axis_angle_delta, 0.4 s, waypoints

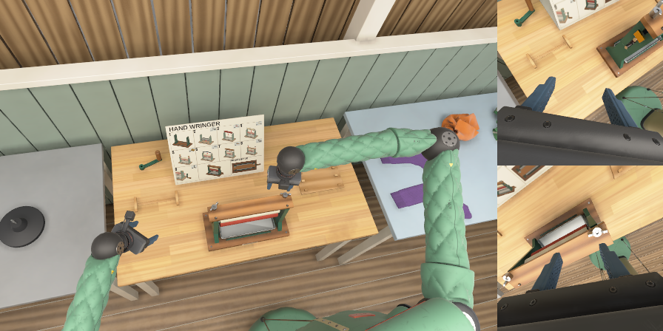R 635 47 330, 0 0 -100, -32 -95 0, 62. L 602 542 274, 38 -42 -83, -74 -67 0, 78. Base. Camera 212 395 1462, 42 -21 -89, -27 -96 10

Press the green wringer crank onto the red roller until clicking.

right position: 0.0 0.0 0.0
left position: 0.0 0.0 0.0
base: 1.3 6.9 -0.6
